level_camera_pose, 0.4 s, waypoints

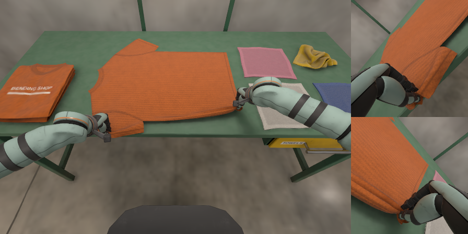R 257 542 444, 1 100 0, 1 0 100, 0, tips 13 30 105, 18 42 105, 2 42 105. L -250 541 322, 0 100 0, -1 0 -100, 0, tips 13 -30 106, 18 -41 105, 4 -41 106. Base. Head 0 50. Camera 1410, 0 82 58, 100 0 0
R564635361501600500501500600000t500500500i500500500m500500500 L438635330500600500499500400000t500500500i500500500m500500500 B500500500 E500500

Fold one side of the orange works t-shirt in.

R564635351500600497501503600000t504532484i497479489m502491494 L437635320500600497499497400000t504466483i496521489m500510494
